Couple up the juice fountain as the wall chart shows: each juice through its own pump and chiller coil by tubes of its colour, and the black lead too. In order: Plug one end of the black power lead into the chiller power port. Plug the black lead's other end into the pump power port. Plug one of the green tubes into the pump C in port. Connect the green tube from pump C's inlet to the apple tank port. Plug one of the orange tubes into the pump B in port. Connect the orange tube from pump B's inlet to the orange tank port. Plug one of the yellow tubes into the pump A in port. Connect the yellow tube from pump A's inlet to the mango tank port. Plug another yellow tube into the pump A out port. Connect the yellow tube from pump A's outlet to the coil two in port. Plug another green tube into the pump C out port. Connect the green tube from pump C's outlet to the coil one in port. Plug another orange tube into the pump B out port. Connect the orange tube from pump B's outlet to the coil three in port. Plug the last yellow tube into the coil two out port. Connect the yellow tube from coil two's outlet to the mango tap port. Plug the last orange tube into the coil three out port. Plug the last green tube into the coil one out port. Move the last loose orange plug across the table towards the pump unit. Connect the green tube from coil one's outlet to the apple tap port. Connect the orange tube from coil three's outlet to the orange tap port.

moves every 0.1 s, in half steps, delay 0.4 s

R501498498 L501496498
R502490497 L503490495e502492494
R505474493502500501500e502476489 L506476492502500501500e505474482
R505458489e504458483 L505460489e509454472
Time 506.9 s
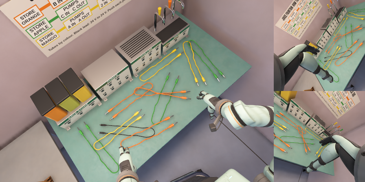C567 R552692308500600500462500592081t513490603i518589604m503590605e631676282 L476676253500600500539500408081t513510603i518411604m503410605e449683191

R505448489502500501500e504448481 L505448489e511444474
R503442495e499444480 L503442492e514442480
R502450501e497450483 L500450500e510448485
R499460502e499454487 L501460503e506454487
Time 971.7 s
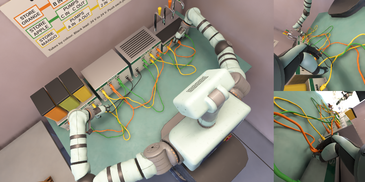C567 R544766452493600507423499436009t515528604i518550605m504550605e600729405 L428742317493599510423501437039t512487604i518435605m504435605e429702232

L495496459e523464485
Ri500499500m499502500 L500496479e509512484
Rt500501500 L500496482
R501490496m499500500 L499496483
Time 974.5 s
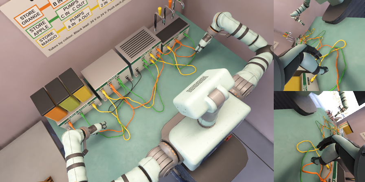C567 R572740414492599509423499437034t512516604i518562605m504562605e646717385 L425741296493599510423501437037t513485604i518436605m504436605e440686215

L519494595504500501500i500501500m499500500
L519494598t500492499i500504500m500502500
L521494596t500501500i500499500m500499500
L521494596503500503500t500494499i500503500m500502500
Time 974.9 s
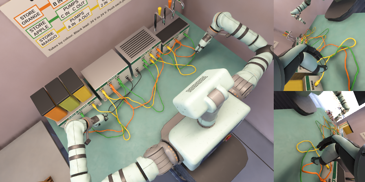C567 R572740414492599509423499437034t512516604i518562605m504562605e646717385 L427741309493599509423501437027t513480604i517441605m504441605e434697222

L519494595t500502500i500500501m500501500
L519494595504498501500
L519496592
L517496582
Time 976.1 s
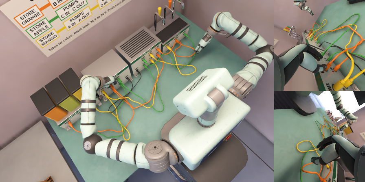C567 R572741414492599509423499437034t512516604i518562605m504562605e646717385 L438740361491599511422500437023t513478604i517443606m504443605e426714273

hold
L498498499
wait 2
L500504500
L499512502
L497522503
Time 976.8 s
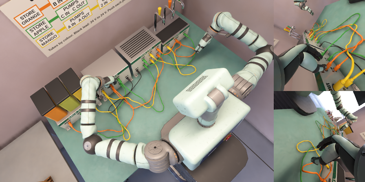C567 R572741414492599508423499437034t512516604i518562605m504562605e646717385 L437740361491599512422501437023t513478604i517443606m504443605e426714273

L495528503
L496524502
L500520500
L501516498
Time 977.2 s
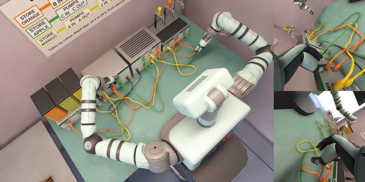C567 R572741414492599508423499437034t512516604i518562605m504562605e646717385 L437742362491599512422501437023t513478604i517443606m504443605e427715274

L500512497
L500506497
hold
hold
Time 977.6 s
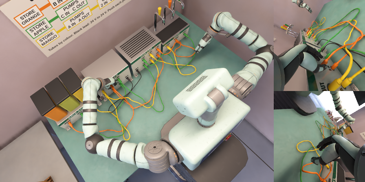C567 R572741414492599508423499437034t512516604i518562605m504562605e646717385 L436748363491599512422501437023t513478604i517443606m504443605e427718274

Lt500499501i500505500m500502501
L501496498502498501500t500496501i500507500m500504501
Lt500496500i500507499m500505500
Lt500494500i500507500m500506500
Lt500496500i500506500m500506500
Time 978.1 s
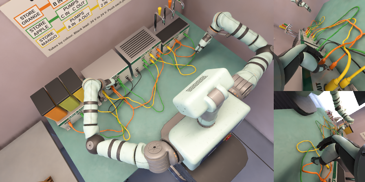C567 R572741414492599508423499437034t512516604i518562605m504562605e646717385 L436750363491599512422501437023t513478604i517443606m504443605e428719274

Lt500499500i500501500m500505500
L500498497t500497499i500503499m500501499
Lt501484495i499512496m500504498
L501498496t503472489i499520492m500508496
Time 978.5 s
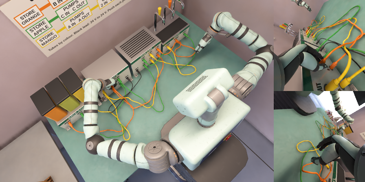C567 R572741414492599508423499437034t512516604i518562605m504562605e646717385 L436750363491599512423501436014t513475605i517450606m504447605e428719274

Lt504465482i498525487m500511494
L502498494t505466483
Lm501511494
L504496495
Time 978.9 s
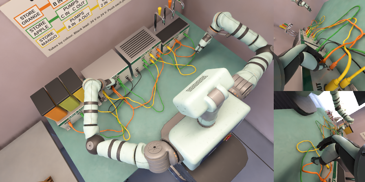C567 R572741414492599508423499437034t512516604i518562605m504562605e646717385 L436750363491599512423501436010t513474605i517452606m504451605e428719274

Lm501511495
hold
hold
hold
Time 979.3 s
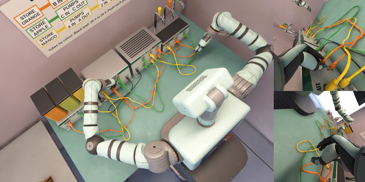C567 R572741414492599508423499437034t512516604i518562605m504562605e646717385 L436750362491599513423501436009t512473605i518452606m503452605e428720273

L505498494
L506498492
hold
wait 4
Lt507466483i497523488m502512494
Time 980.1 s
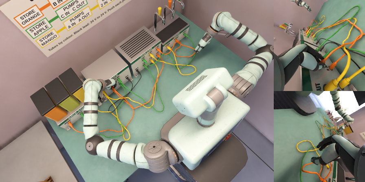C567 R572741414492599508423499437034t512516604i518562605m504562605e646717385 L437750362490599513423501436009t511473605i518453606m502452605e427720273

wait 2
L499496502t509459475i497528483m503515492
L495496506t510458474i497529483m503516492
L492498509t509460477i497527484m503515493
L488498511t510457473i496530482m505516492
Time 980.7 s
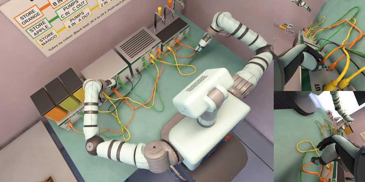C567 R572741414492599508423499437034t512516604i518562605m504562605e646717385 L437750362491599513423501436007t509472604i518454606m502451605e427720272

L488498511
hold
hold
L495498503t504475490i497516493m503508496
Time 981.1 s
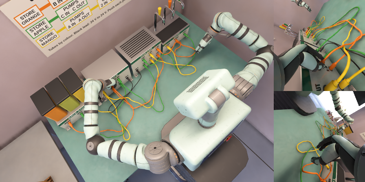C567 R572740413492599509423499437034t512516604i518562605m504562605e646717385 L437750362491599512423501437007t510473604i519455606m500452605e428720274

L498498499t499500500i499500500m500500501
L498500499t500501500i500499500m500499500
Lt501501500i501499500m499499500
Lt501501499i501498499m499498499
L498496499t501502499i500498499m499498499
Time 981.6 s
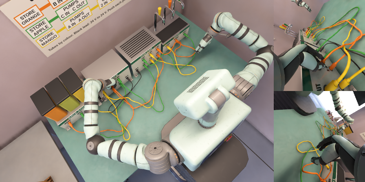C567 R572740414492599509423499437034t512516604i518562605m504562605e646717385 L437750362491599512423501437007t510473605i519454606m500452605e428720274

L501484496t501506500i500490499m500492499
L503472490t502510500i498484499m502488500
L501466464t502507500
L496464436i498493500m503494500
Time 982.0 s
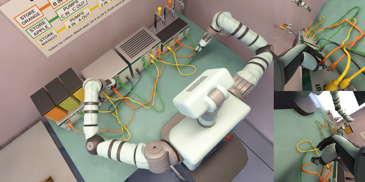C567 R572741414492599508423499437034t512516604i518562605m504562605e646717385 L437750362491599512423501436012t510475605i520452606m500450606e428720273

L487476413500500497500i499499500
L480488399i500501500m502500500
L480494394497502497500
L480494394t500499500i500501500
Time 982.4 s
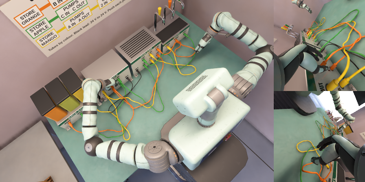C567 R572741414492599508423499437034t512516604i518562605m504562605e646717385 L437746360491599513423501436029t512482605i519440605m500441605e426717270

R501498498 L480494394
L480496394497500497500
L478496393
L478496393
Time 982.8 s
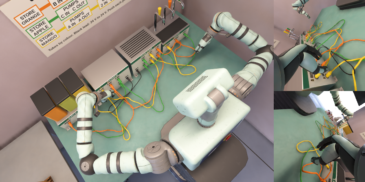C567 R572740414492599508423499437034t512516604i518562605m504562605e646717385 L433742338491599513423501436035t513484604i518437605m503437605e425713249

L482494401
L484494413496500499500e547384456
L491496440e537410479
L496496465498502499500e516484484
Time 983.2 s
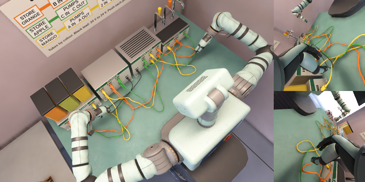C567 R572741414492599508423499437034t512516604i518562605m504562605e646717385 L429741318492599512423502436033t513484604i518438605m503438605e431703227

L497498476498502499500
L496498486
hold
hold
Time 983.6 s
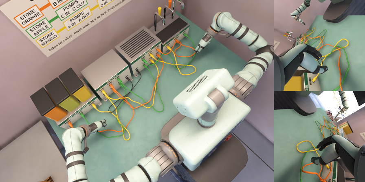C567 R572741414492599508423499437034t512516604i518562605m504562605e646717385 L425740297492599511423501436033t513483604i518438605m503438605e440683216

hold
hold
hold
hold
